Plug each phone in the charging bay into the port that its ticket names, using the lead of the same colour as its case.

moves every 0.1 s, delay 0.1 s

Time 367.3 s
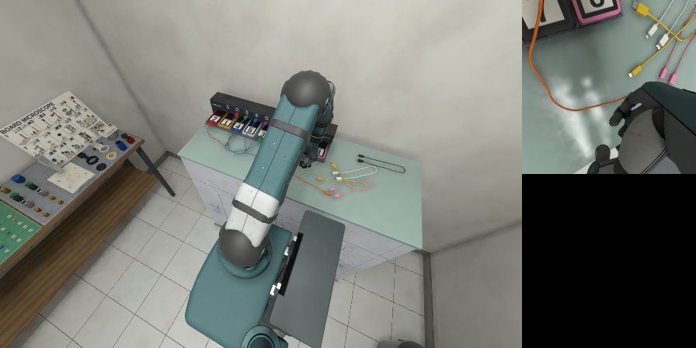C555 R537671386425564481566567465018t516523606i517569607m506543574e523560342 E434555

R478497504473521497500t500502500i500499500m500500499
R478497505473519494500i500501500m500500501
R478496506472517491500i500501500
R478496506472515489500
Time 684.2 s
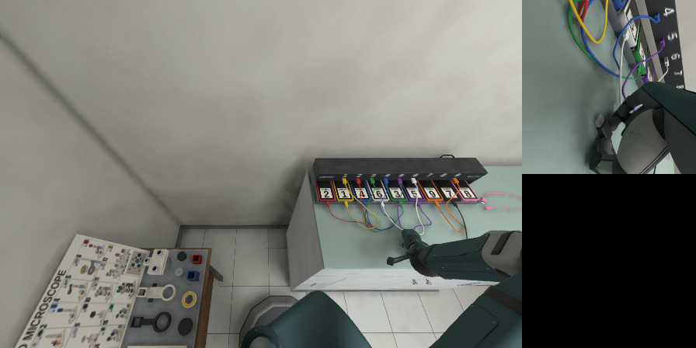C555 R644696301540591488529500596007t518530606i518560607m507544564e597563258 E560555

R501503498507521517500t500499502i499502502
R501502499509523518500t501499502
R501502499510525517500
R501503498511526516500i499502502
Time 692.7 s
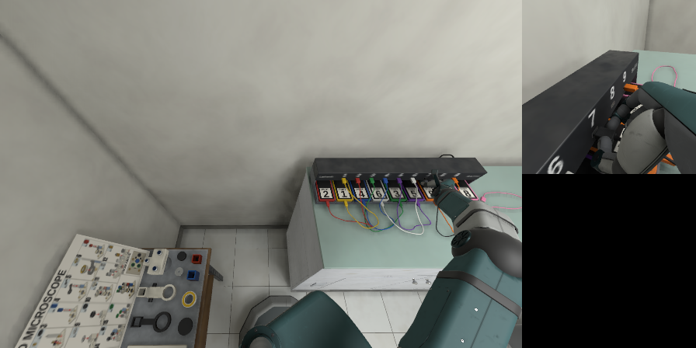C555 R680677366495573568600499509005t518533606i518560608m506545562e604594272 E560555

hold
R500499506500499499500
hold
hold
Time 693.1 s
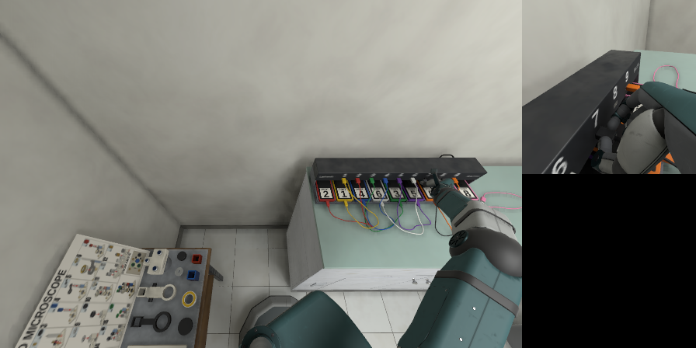C555 R680678367495573568599498510005t518533606i518560608m506545562e604594272 E560555

R499500503
R499500502t502514493i503486492
R500500501499500500500t501505498i501495498
Rt500499500i500501500
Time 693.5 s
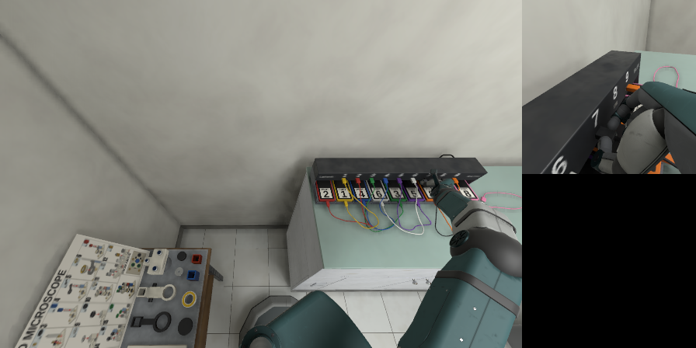C555 R680677366495573568599498510005t518533606i518560608m506545562e604594271 E560555

Rt500496501i500503500
R500500501500500500500t500494501i500505500
Rt500496500
Ri499503500m500500501
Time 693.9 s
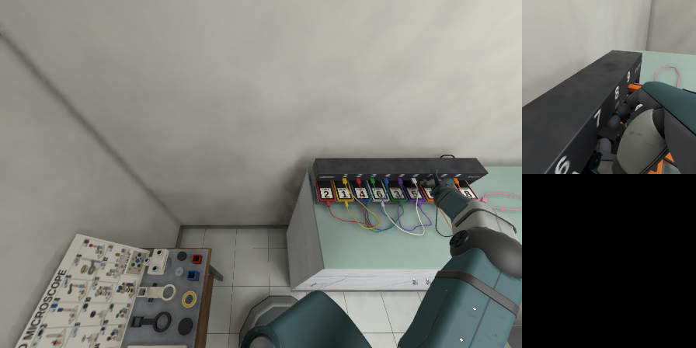C555 R680678366495574567599498510012t518528607i518564608m506545562e604594271 E560555

Rm500499505
R500498499t499500500m500499506
R500489491500501500500m500500506
R500479482500502500500m500500506
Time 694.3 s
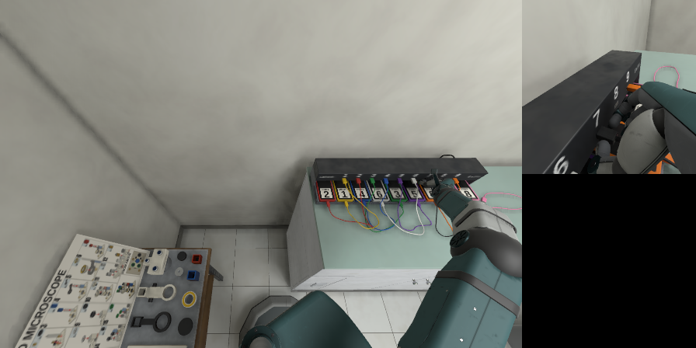C555 R680677366495574567600498510013t518527607i517566608m506544568e604591270 E560555

R500474479500502500500m500499505
R500475481500502500500m500499504
R500484489
hold
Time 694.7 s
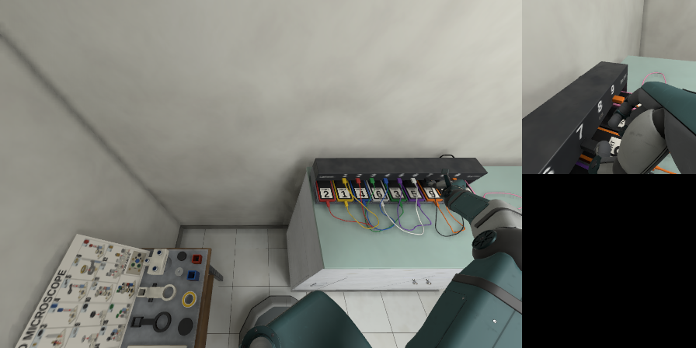C555 R680667358497573568600498507012t517528607i517566608m506543574e603580266 E560555

hold
hold
Ri500501500
Rt513507502i500506503m500499504
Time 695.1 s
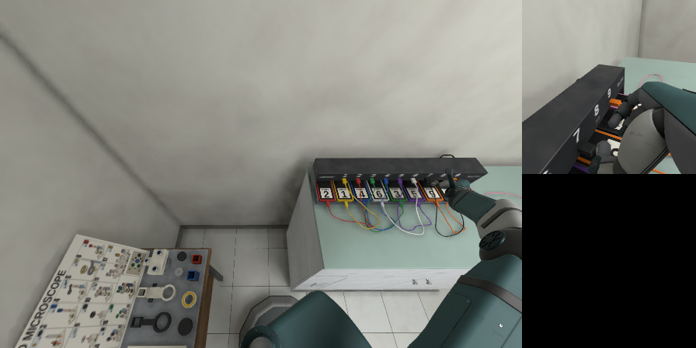C555 R680666357497573568600498507012t517528607i517566608m506543574e603580266 E560555

Rt535523500i497534509m498509530
Rt545541489i501562499m497551551
Rt534553475i506562487m498596530
Rt507554467i510536484m500592498
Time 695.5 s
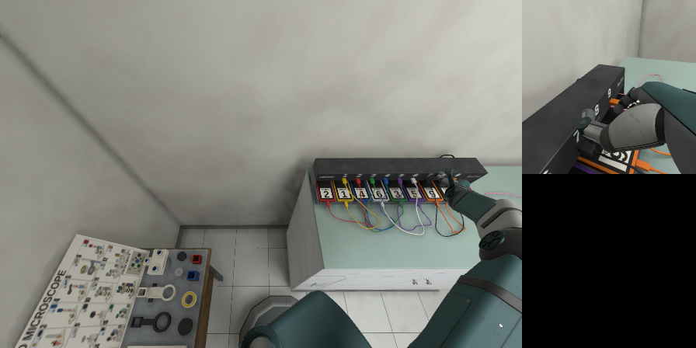C555 R680666357497574568600498507029t566566599i518626610m503594627e603580266 E560555

Rt490539474i509515489
Rt488519486i505506495m501517488
Rt492504500i503499501m500500501
Rt495492511i502488511m500451519
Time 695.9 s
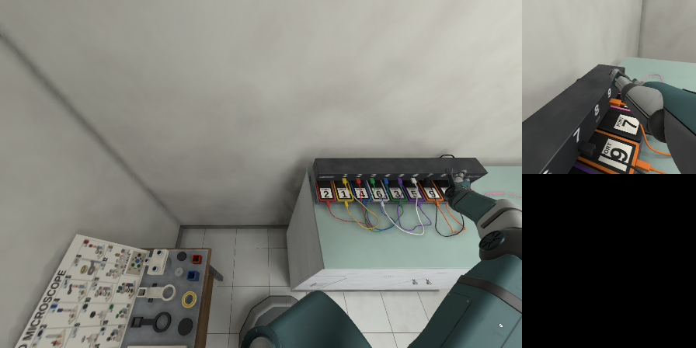C555 R680666357497574568600498507026t558603574i527641600m504646609e603580266 E560555

Rt491484517i502476518m501404497
Rt482480516i501474517m501407456
Rt480483511i501482510m501448442
Rt485492503
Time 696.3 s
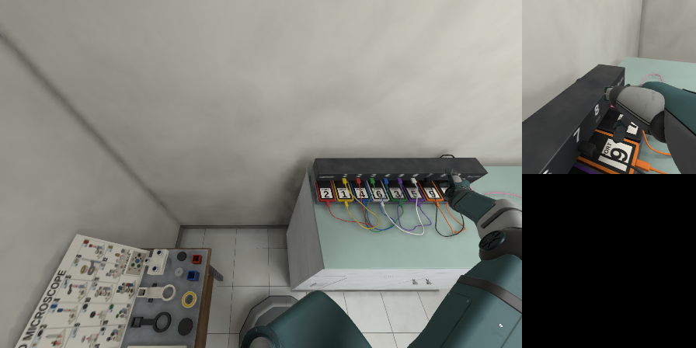C555 R680666357497574568600498507000t539583594i529613620m505541580e603580266 E560555

Rt494496501i500497502m500499488
Rt499497501m500500493
R497500500t500498501m500501495
R484500499498497498500
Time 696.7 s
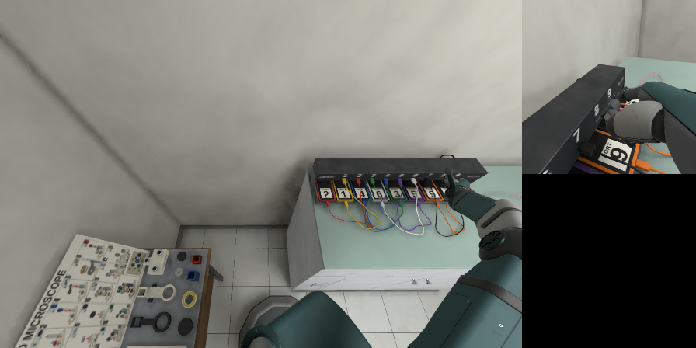C555 R680666357497574568600498507000t533579595i529610622m505540565e602580266 E560555

R469499498496493496500
R453498497495490495500
R442498497494488494500
R438498497493486493500
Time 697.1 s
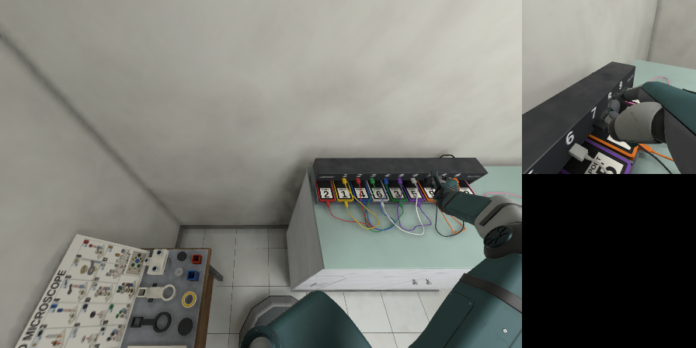C555 R662666356494578562598492520000t533579595i529610622m505540564e596570265 E560555

R437499497493485493500
R435499498494485493500
R435499498494484493500
R435499498494484492500
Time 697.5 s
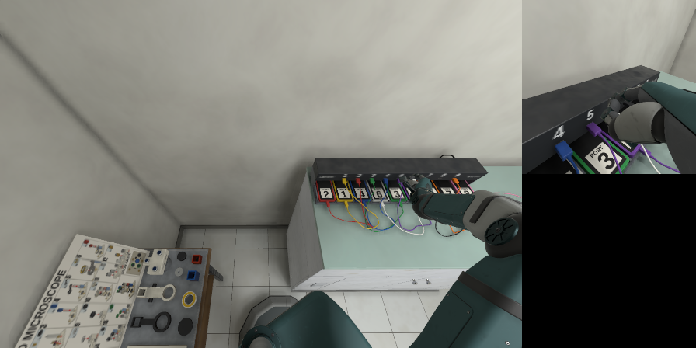C555 R636666354491585553589484542000t533579595i529610622m505540564e585560265 E560555

R435499498494483492500
R434498498495483492500
R434498498495483492500
R434499498495482492500
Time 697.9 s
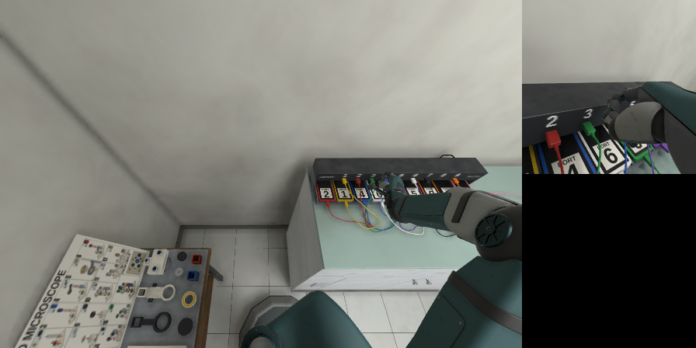C555 R610665351490589544574477564000t533579595i529610622m505540564e574553264 E560555

R434499499496482492500
R433499498496481492500
R434500498496481491500
R434503498497480491500
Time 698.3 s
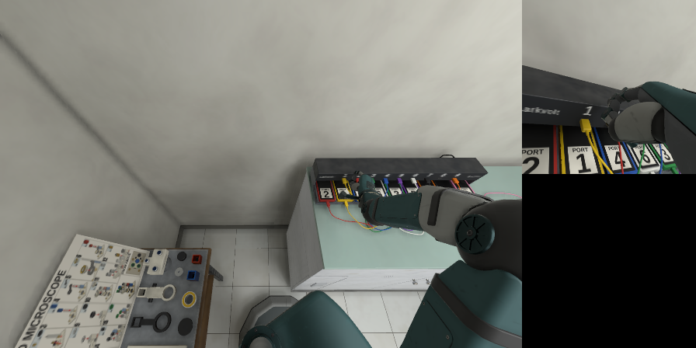C555 R583665350491593536551474582000t533579595i529610622m505540564e564549263 E560555

R433506498498480491500
R433509497498480491500
R434511497498480491500
R434512497498479491500
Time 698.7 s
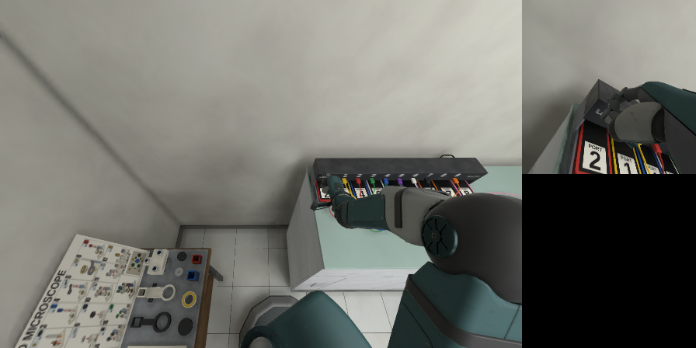C555 R557669348495595531521471593000t533579595i529610622m505540564e553548265 E560555

R436511497499480492500
R446509498500483493500
R460507498500488495500
R477504499500493498500
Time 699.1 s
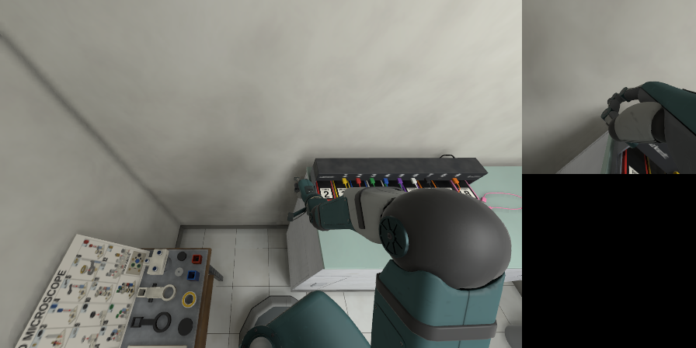C555 R536672347498596529495471596000t533579595i529610622m505540564e545550267 E560555

R490501500
hold
hold
hold
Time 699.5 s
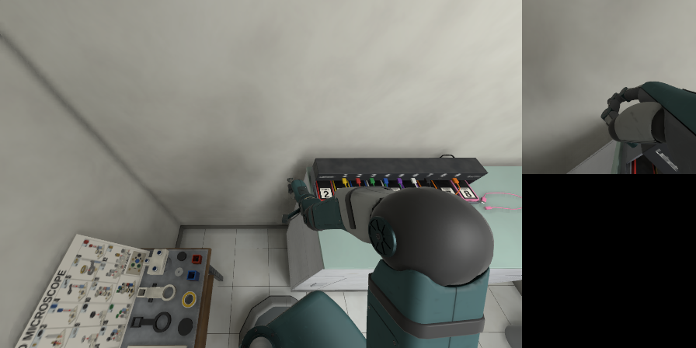C555 R534673347498596529493471595000t533579595i529610622m505540564e543551268 E560555

hold
B500500497
B498500487
B495500472
R501500499 B493500457
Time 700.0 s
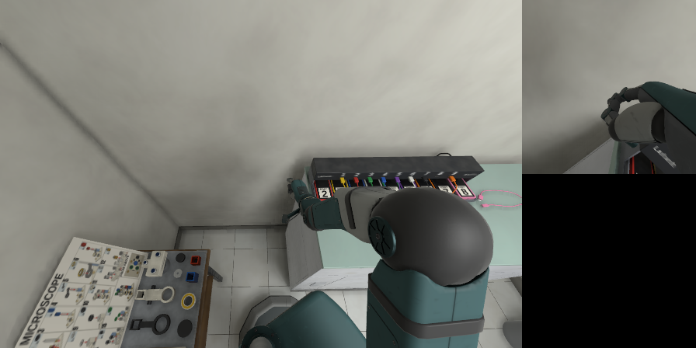C555 R534673347498596529493471595000t533579595i529610622m505540564e543551267 E560555

R501500499 B492500445
B490501435
R501500500 B489501428
B489501426
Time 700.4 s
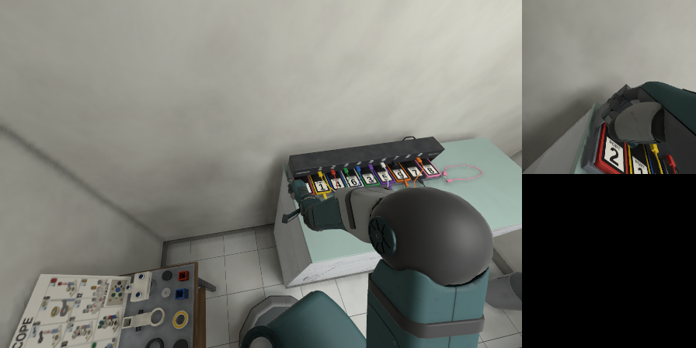C555 R534673347498596529493471595000t533579595i529610622m505540564e543551268 E560555

B489501427
R501500500 B489501430
R501500500500500500500 B490501436
B492501446
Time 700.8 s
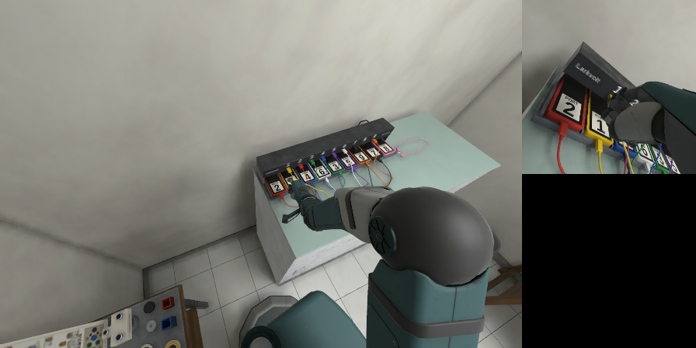C555 R534673347498596529493471595000t533579595i529610622m505540564e543551268 E560555

B493500458
R500500500 B495500472
R499500500 B498500486
R498500500 B503500496
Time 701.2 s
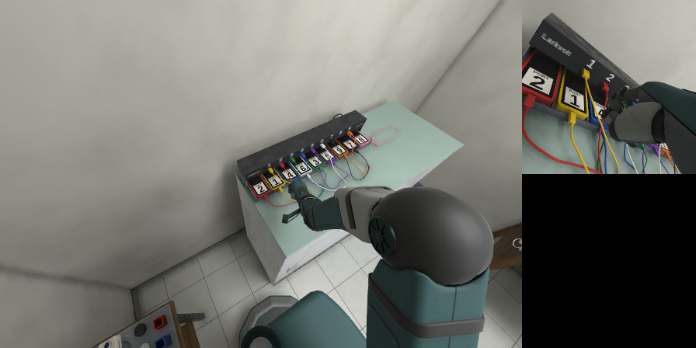C555 R534673347498596529493471595000t533579595i529610622m505540564e544551268 E560555

B509500501
B517500501
B524500501
B532500500
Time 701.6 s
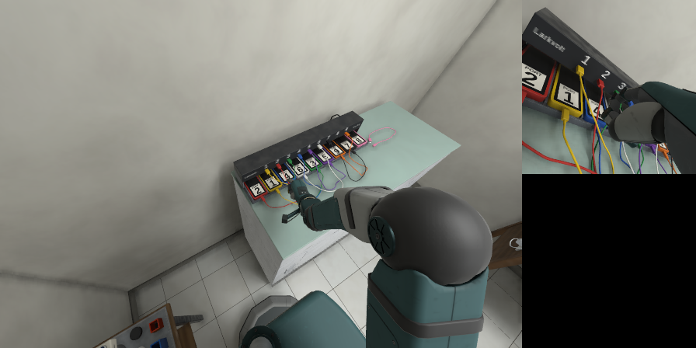C555 R534673347498596529493471595000t533579595i529610622m505540564e544551268 E560555

B539500500
B545500500
B551500500
B556500500
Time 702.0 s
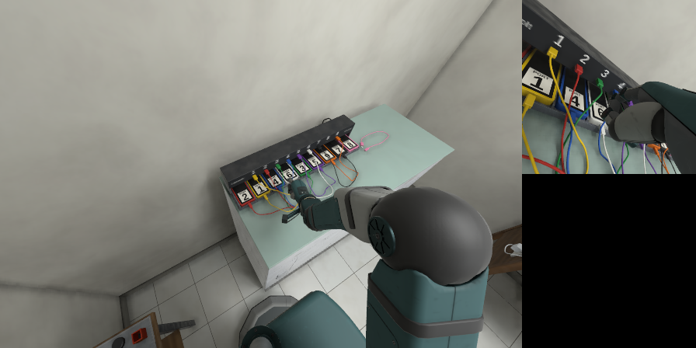C555 R534673347498596529493471595000t533579595i529610622m505540564e544551268 E560555

B561500500
B565500500
B569500500
B571500500
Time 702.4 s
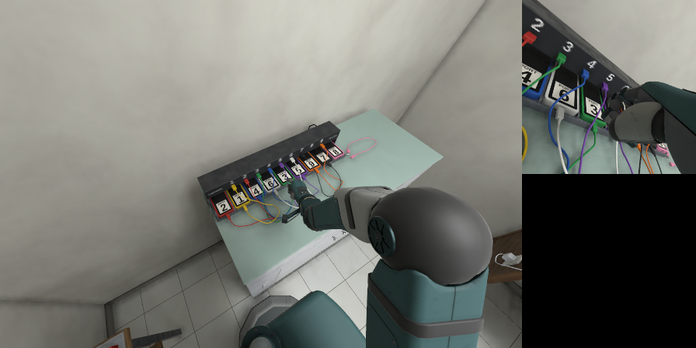C555 R534673347498596529493471595000t533579595i529610622m505540564e543551268 E560555

B572500500
B573500500
B574500500
B573500500
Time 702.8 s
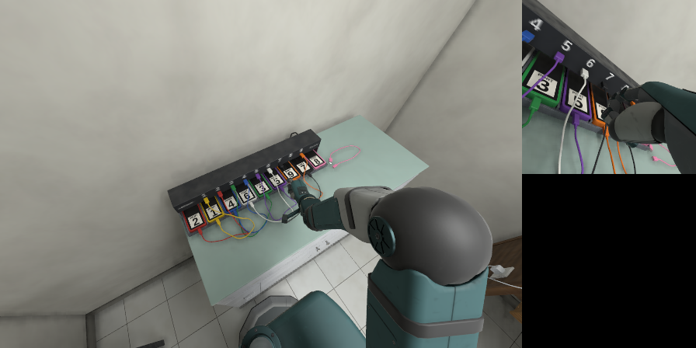C555 R533673347498596529493471595000t533579595i529610622m505540564e543551268 E560555

B571500501
B568500501
R499499499 B566500500
B562500500
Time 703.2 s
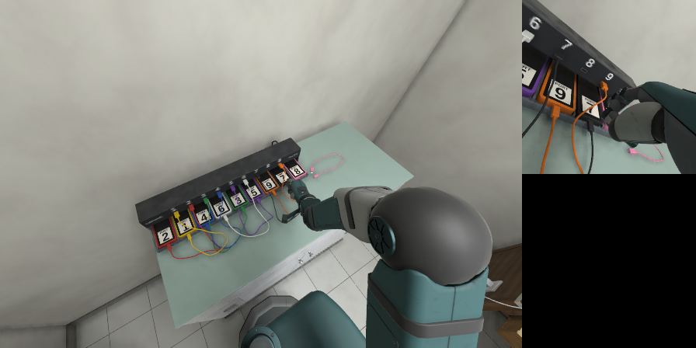C555 R533673347498596529493471595000t533579595i529610622m505540564e543551268 E560555

B557500500
B552500500
B546500500
B539500500
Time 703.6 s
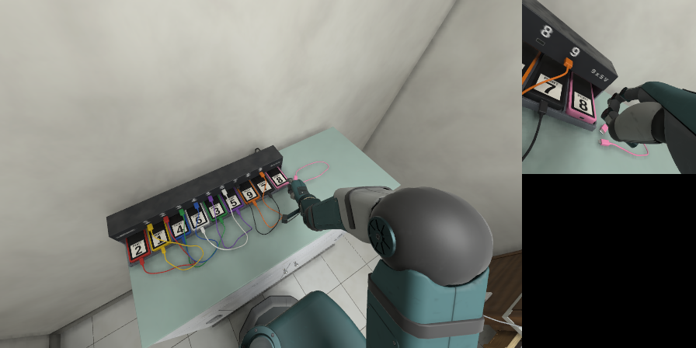C555 R533673347498596529493471595000t533579595i529610622m505540564e543551267 E560555

B533500500
B526500500
B518500500
B510500500
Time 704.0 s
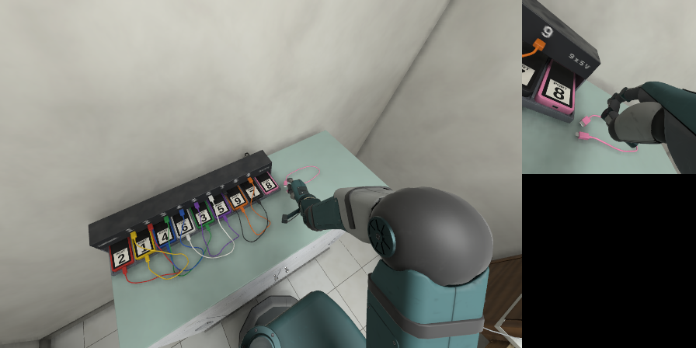C555 R533673347498596529493471596000t533579595i529610622m505540564e543551267 E560555

hold
hold
hold
hold
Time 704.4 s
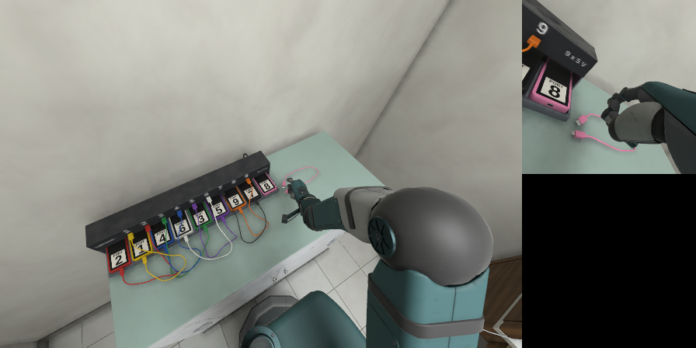C555 R533673347498596529493471595000t533579595i529610622m505540564e543551268 E560555

hold
hold
hold
R504517502500501500500
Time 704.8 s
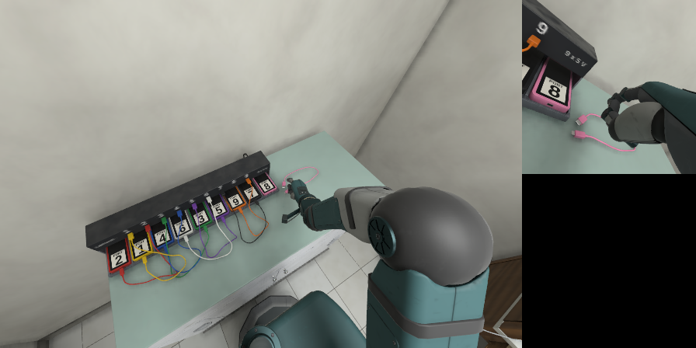C555 R533673347498596529493471595000t533579595i529610622m505540564e543551268 E560555

R507532504
R506526504500501500500
hold
R501500498
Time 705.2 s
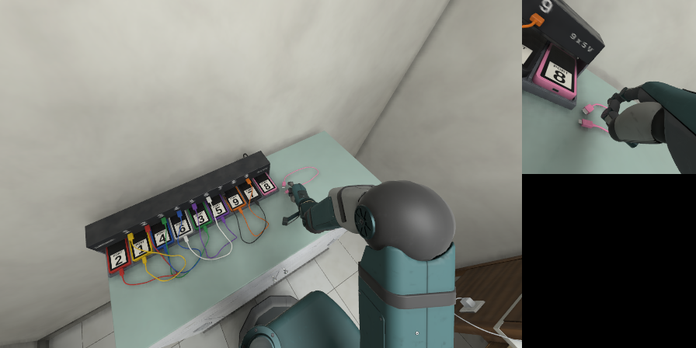C555 R535682348498596529494471596000t533579595i529610622m505540564e544557274 E560555

hold
hold
hold
R500500500
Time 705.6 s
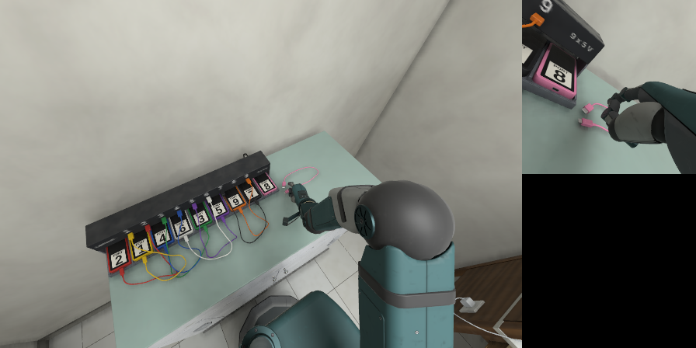C555 R535682348498596529494471596000t533579595i529610622m505540564e544557274 E560555

R500500500
hold
hold
R500509500
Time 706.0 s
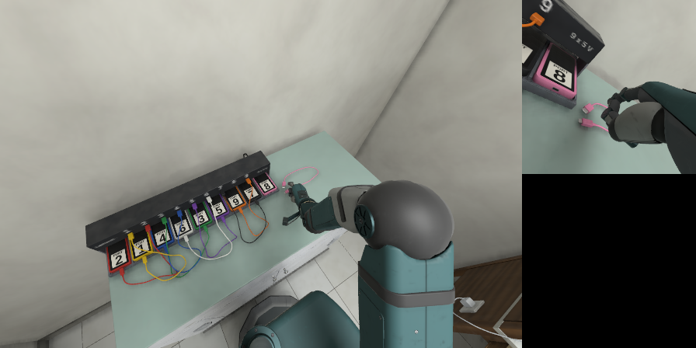C555 R535682348498596529494471596000t533579595i529610622m505540564e544557274 E560555

R500519499
R500525499
R500526500
R500521499
